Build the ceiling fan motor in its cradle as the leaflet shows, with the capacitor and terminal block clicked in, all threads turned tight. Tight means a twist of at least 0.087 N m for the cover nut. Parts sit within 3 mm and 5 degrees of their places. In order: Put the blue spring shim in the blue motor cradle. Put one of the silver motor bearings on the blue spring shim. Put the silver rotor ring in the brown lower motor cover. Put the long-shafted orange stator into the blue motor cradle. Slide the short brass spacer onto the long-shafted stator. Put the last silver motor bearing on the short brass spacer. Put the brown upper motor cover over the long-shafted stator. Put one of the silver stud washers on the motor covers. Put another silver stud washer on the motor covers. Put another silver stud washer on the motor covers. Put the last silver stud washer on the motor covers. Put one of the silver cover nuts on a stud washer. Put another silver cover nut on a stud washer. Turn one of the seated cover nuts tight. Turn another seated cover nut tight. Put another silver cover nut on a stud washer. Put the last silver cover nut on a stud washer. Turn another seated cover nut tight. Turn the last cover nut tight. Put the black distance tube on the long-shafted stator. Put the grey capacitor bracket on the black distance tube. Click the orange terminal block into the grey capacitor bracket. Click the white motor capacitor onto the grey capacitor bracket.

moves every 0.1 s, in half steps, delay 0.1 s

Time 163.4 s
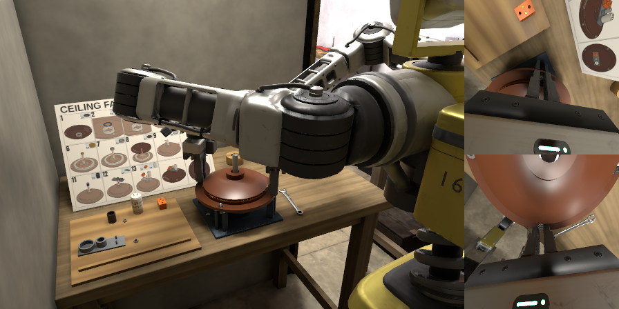C524 R522614442500600500505500600009e581526468 L474615460500600500537500593009e459537393

R500500500500500500497 L503500503500610500500
L501500503500570500500
L502500501500528500504
hold
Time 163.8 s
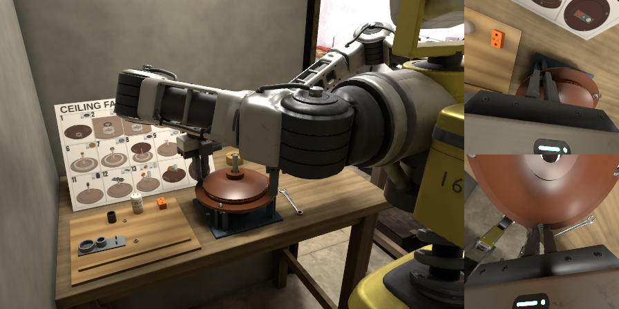C524 R522614442500600500505500600009e581526468 L475615461500600500585500553010e460537394

hold
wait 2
R500500500500548500500 L502500501500516500500
R499500497500586500500e490484491 L502500501500530500500
R499500497500566500500 L502500501500524500500
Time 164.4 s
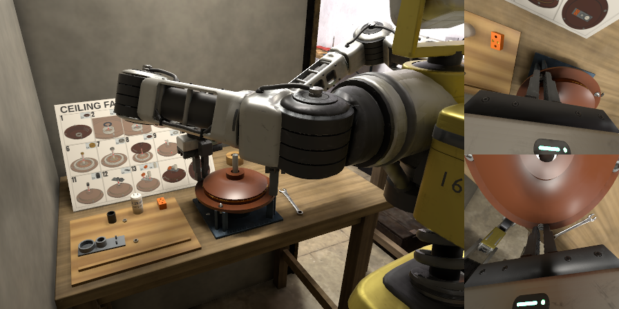C524 R522614442500600500518500598009e581526468 L475615461500600500588500548010e460537394

R500500500
R500500500500504500500
hold
R500500500500506500500 L501500498500500500510
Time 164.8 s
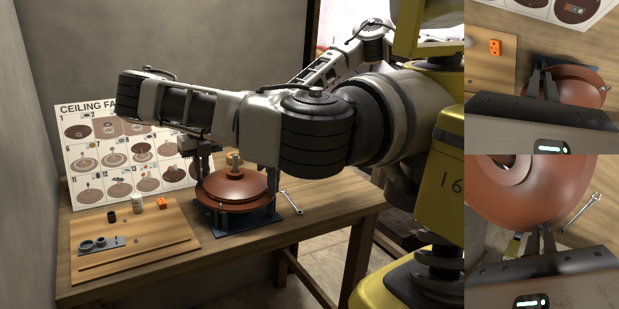C524 R522614441500600500546500589009e580524467 L475615461500600500592500539010e460538394

R500500500500530500500 L501500498500486500503
R498500499500558500500 L507500498499464497500
R498500499500574500500 L501500498498430499500
R498500499500564500504 L499500497500402500500
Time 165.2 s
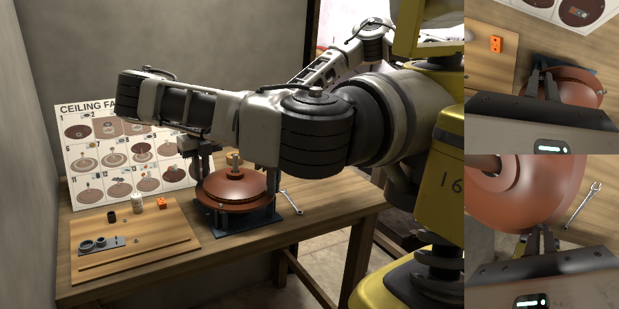C524 R522614441500600500569500573009e579523466 L475615460500600500583500555013e460538394

R499500502500496500500 L497500497500388500500
R501500503500424500500 L497500497500386500500e501488498
R503500503500388500500 L497500495500386500500
R503500503500382500500 L499500496500394500494
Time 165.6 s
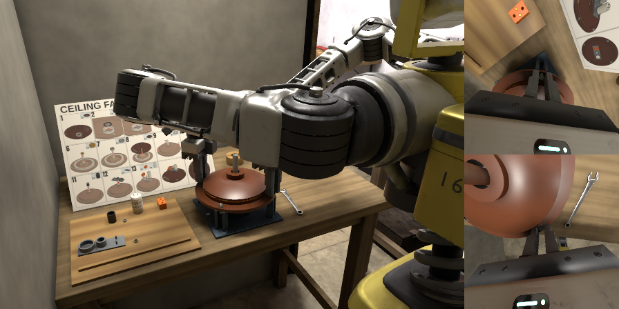C524 R522614441500600500563500578013e580524466 L474615460500600500527500596013e459537393

R501500503500382500500 L499500497500432500500
R499500504502398501494
R499502502500478500500 L500500500500496500500
R501500498500566500500e495488494
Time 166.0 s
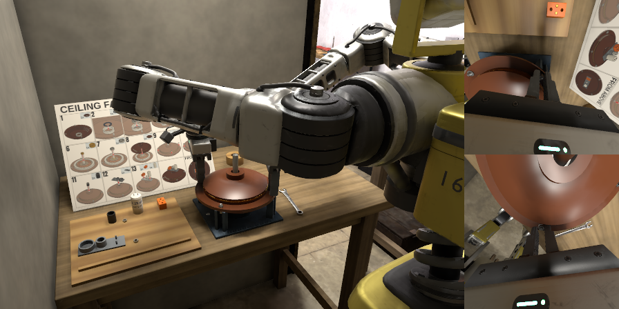C524 R522614442500600500485500599010e581527468 L474615459500600500477500597009e459536393

R499500496500610500500 L500500500500500500497
R499500496500620500496
R499500497500620500500
R497500497500612500504
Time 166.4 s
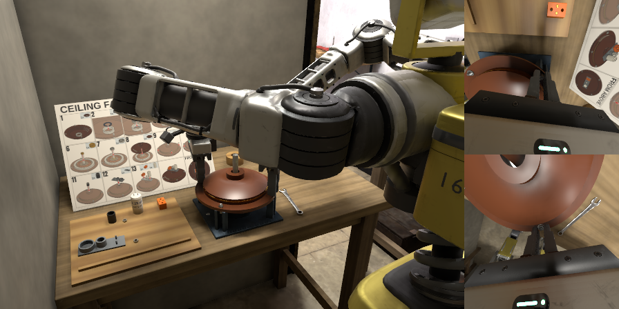C524 R522614441500600500548500588010e580525467 L474615459500600500476500597009e459536393

R498500499500570500500
R500500500500528500500
hold
hold
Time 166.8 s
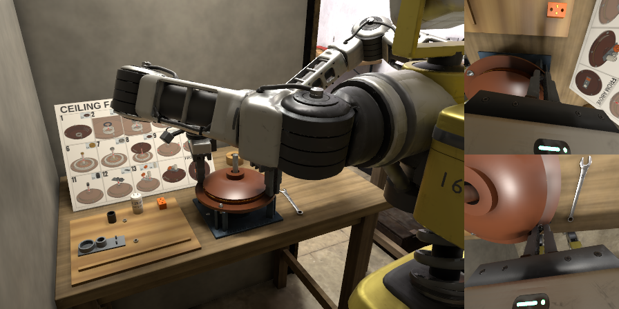C524 R522614441500600500586500551010e579523466 L474615459500600500476500597009e459536393

hold
hold
R500500500500516500500 L499500502500546500500
R500500500500530500500e495490494 L499500504500586500500
R500500500500524500500 L499500502500566500504
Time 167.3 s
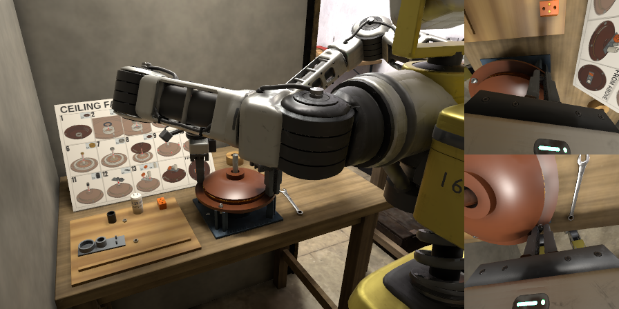C524 R522614441500600500589500545010e579523466 L474615459500600500498500600010e459536393

L499500502500526500500
hold
hold
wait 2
R502500501500484500510 L500500500500490500500
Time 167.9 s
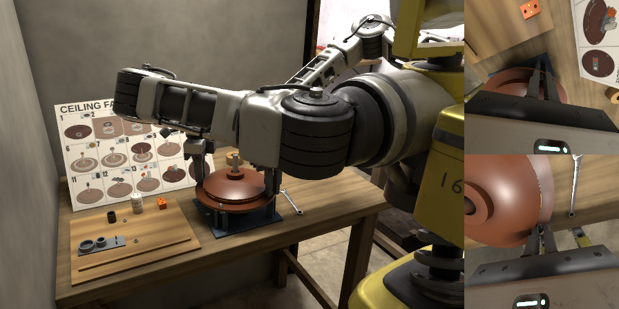C524 R522614441500600500592500538010e578522465 L474615460500600500518500598010e459537393

R501500503500464500503 L500500500500480500510
R497500501500434500500 L503500499500484500503
R499500502500418500492
R502500501500442500500
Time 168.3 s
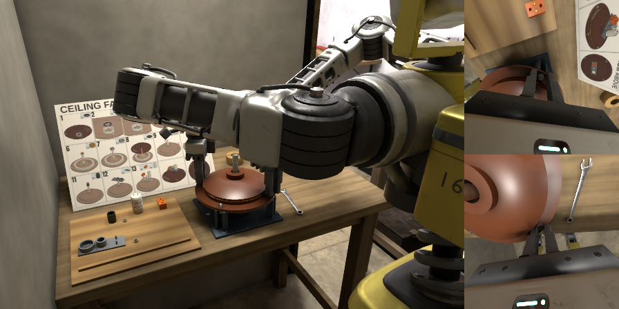C524 R522615441501600500574499568009e579524466 L474615460500600500509500600013e459537393

hold
hold
R502500501500500500497
hold
hold
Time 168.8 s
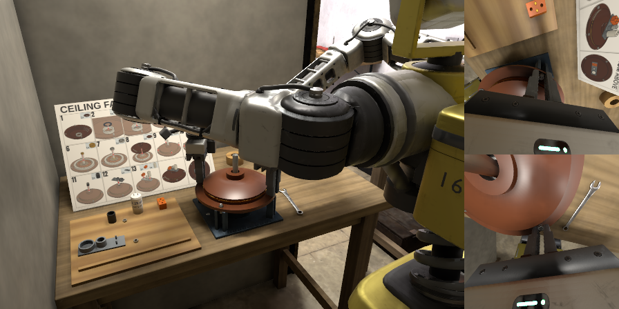C524 R522614441500600500561500579009e580524467 L474615460500600500508500600013e459537393

R501500498500530500500
R501500498500554500500
R500500500500542500500
hold
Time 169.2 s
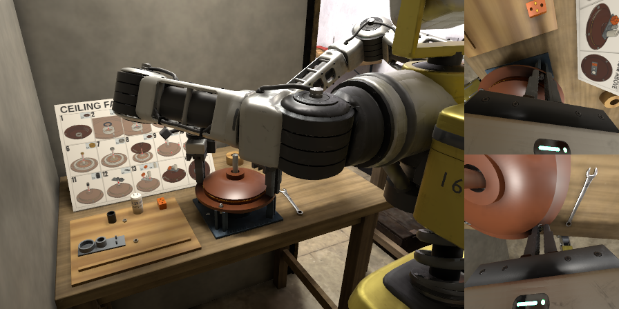C524 R522615441500600500578500563010e579524466 L474615460500600500508500600013e459537393

hold
hold
R499500502500530500500
R498500499500554500500
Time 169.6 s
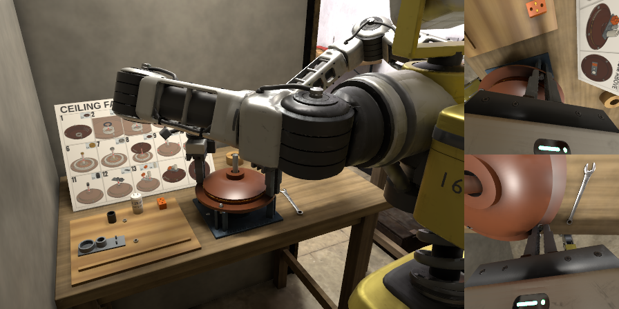C524 R522615441500600500581500559010e579523466 L474615460500600500508500600013e459537393

R498500499500542500504
hold
hold
hold
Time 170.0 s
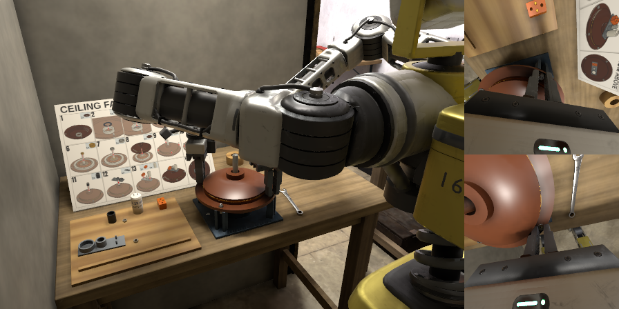C524 R522615441500600500592500538010e579523466 L474615460500600500508500600013e459537393

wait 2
R501500503500484500500
R501500503500470500510
R502500501500476500503
hold
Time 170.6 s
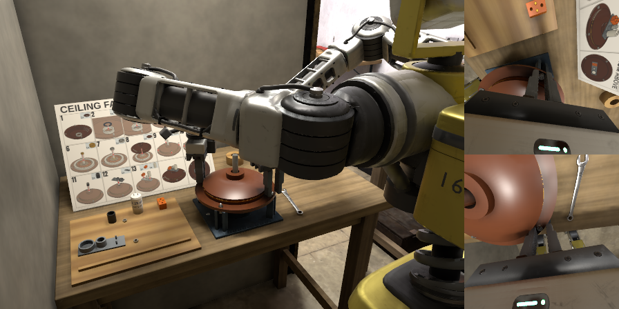C524 R522615441500600500587500550016e579523466 L474615460500600500508500600013e459537393

R500500500
hold
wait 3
R500472500 L498472499
R506446500e515460498 L495450494500506500500
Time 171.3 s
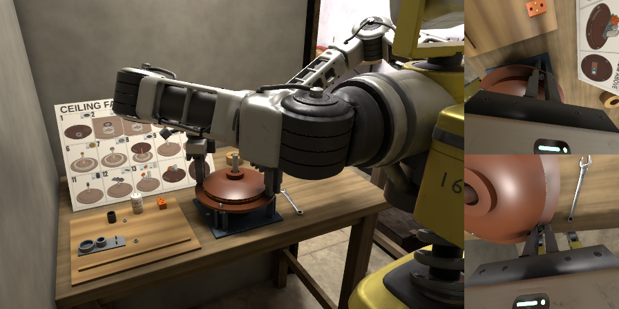C524 R522614441500600500586500551013e579523466 L474614459500600500509500600013e459537393

R539438502 L475462471500530500500
R572446504 L457492444500558500503
R594454507 L443516428500574500500
R603460507 L440528424500580500503e468508427
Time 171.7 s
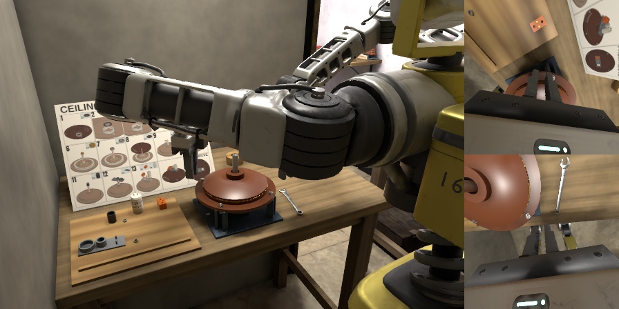C524 R535600442500600500586500551013e593511469 L466609450500600500543500590016e453534381

R606462508 L439534422500582500500e474506429
R606462508 L438536424500584500500
R609464507 L440536424500584500500
R605466506 L440538424500582500503
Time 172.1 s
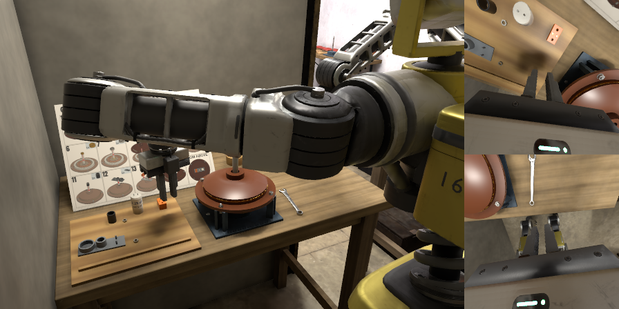C524 R555593443499600500586501551013e610505471 L455616435500600500583500555018e449535369

R584472506 L439538426499582502500
R560480504 L443540428499580502500
R532490504 L453534441500566500500
R512496502 L467524458500548500500
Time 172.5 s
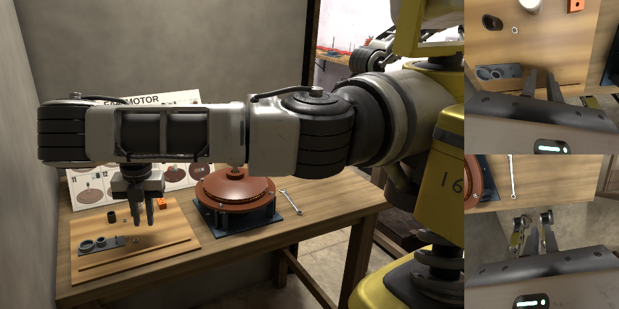C524 R571588444499600500586501551013e631504470 L442624419500600500600500500021e447539355

R502500501501500498500 L481512479500526500500
hold
hold
hold
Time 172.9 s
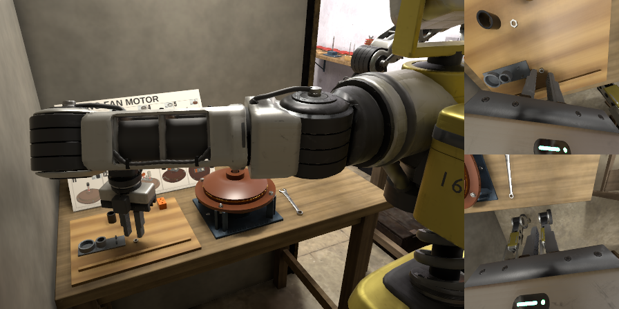C524 R572587444500600500586500551013e633504470 L439626415500600500599500484021e447540351

hold
L500510506500502500500
L501522509500506500500
L502526507
L499522502
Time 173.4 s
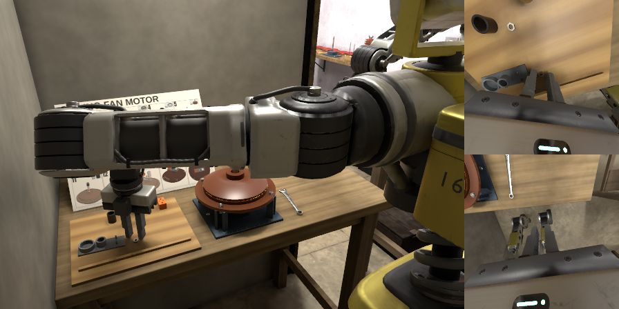C524 R572587444500600500586500551013e633504470 L439629417500600500598500481021e447541353

L500512500
hold
hold
L500500500500500500487
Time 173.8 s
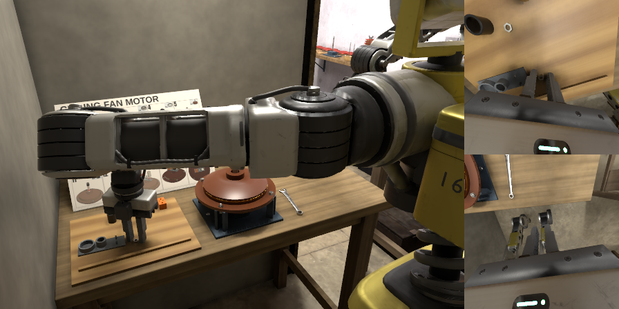C524 R572587444500600500586500551013e633504470 L439631417500600500598500481021e447542354

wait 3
L500500500500500500497
hold
hold
L503476503
L512452510500498500500
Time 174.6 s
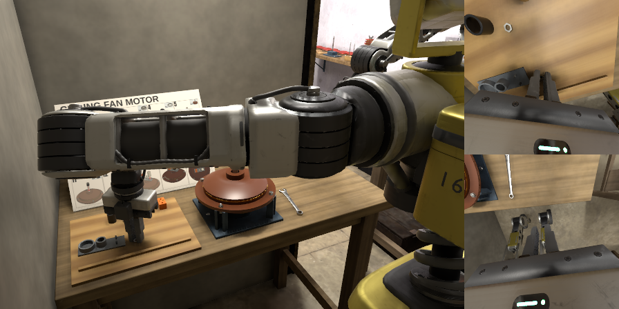C524 R572587444500600500586500551013e633504470 L439631417500600500598500481009e447542354

L535444530500492500500e498476512
L556452547500488500500e502478534
L570456558500486500500e503482549
L573458561500486500500e506484554
